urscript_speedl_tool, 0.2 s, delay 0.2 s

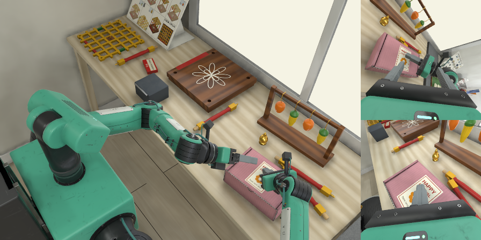R 306 1049 687, -18 64 75, 97 0 24, 0. L 207 930 654, 88 45 13, 44 -71 -55, 88. Base. Camera 1894, 0 75 67, 100 0 0

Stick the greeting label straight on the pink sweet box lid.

speedl(in_tool([-0.008, -0.002, 0.006, 0.00, 0.00, 0.00]), a=5) # right
rq_move(254) # right
speedl(in_tool([0.001, -0.001, 0.002, 0.00, 0.00, 0.00]), a=5) # left
rq_move(50) # left
set_base([0.000, 0.000, 0.00])
